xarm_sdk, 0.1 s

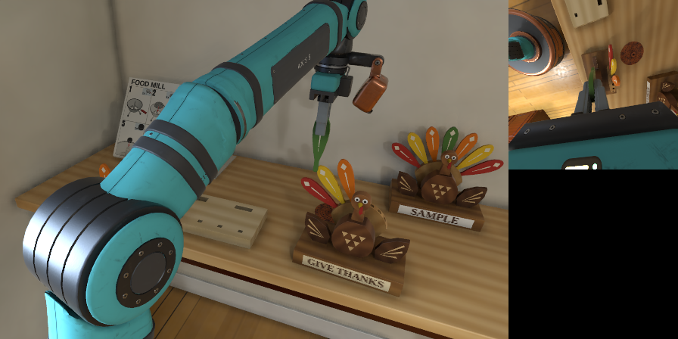R 680 -74 335, 0 0 -100, 99 10 0, 7. Camera -8 -260 606, 79 39 -48, 46 -89 4
arm.set_servo_cartesian([680.1, -74.4, 335.3, -179.8, -0.3, 95.8])
arm.set_gripper_position(56)

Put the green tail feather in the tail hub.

arm.set_servo_cartesian([708.9, -146.4, 330.0, -179.8, 0.2, 94.8])
arm.set_gripper_position(2)
